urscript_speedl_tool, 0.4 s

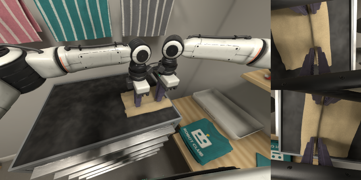R 120 368 308, 0 100 0, -28 0 96, 11. L 10 370 275, 0 100 -1, 28 0 -96, 11. Base. Head -8 45. Camera 1371, 0 71 71, 100 0 0

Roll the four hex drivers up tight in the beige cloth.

speedl(in_tool([0.001, -0.079, 0.009, 0.00, 0.00, 0.00]), a=5) # right
rq_move(232) # right
speedl(in_tool([-0.002, 0.079, 0.008, 0.00, 0.00, 0.00]), a=5) # left
rq_move(233) # left
set_base([0.000, 0.000, 0.000])
set_head([0.00, 0.00])
